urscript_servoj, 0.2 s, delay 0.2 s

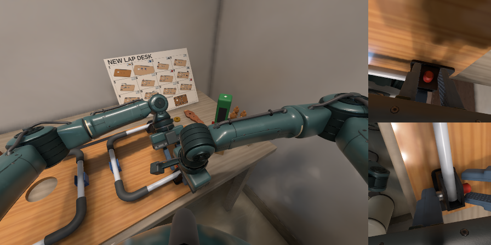R joints 87 21 -97 121 74 -81 -18, 337 -8 38, 14 8 -99, 86 49 16, 0. L joints 71 22 -78 80 112 -94 -93, 396 23 39, -56 -31 -77, 49 -87 0, 29. Torso joints 260. Base. Head 0 40. Camera 114 0 458, 77 0 -64, 0 -100 0
servoj([1.5142, 0.3673, -1.7010, 2.1200, 1.2911, -1.4163, -0.3091]) # right
rq_move(255) # right
servoj([1.2321, 0.3846, -1.3688, 1.3983, 1.9463, -1.6323, -1.6254]) # left
rq_move(189) # left
set_torso([0.260])
set_base([0.000, 0.000, 0.0000])
set_head([-0.0003, 0.6989])

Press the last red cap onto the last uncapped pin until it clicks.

servoj([1.5583, 0.3886, -1.6524, 2.1753, 1.3520, -1.4550, -0.2874]) # right
servoj([1.2826, 0.4241, -1.3458, 1.4133, 1.9925, -1.6846, -1.6190]) # left
rq_move(170) # left
set_torso([0.263])
